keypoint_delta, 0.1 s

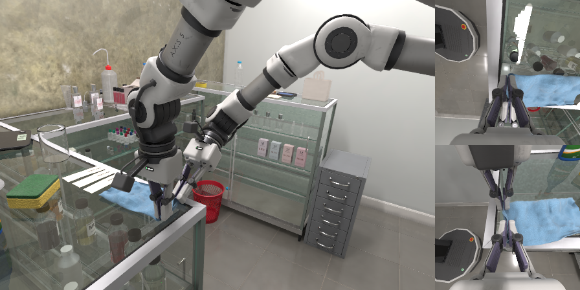R -66 321 522, -41 60 -69, -86 0 51, 3. L -92 323 462, 4 100 8, -89 0 46, 2. Camera 1346, 2 36 93, 100 -5 0

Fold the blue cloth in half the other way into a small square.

R504479502500491493492491497 L499474495506499505498499509
